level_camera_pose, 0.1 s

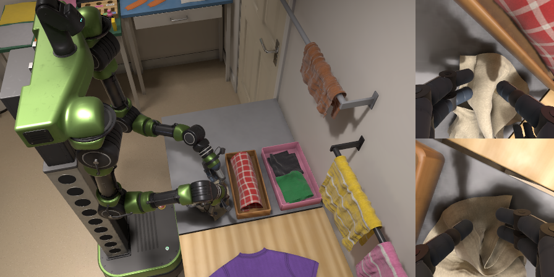R -4 1351 671, 1 100 0, -76 1 -64, 26, tips 0 -22 145, 12 21 146, -12 21 146. L -3 1337 801, 21 95 -24, 64 -32 -70, 26, tips 0 22 145, 12 -21 147, -12 -21 147. Base. Camera 1397, -3 79 61, 100 3 0
R499838418501600500424501436026t500500500i500500500m500500500 L499834450521595476564468430026t500500500i500500500m500500500 B500500500

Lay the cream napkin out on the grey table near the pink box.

R499841418500600500424500436026 L500839450523594475564466431026m500499500
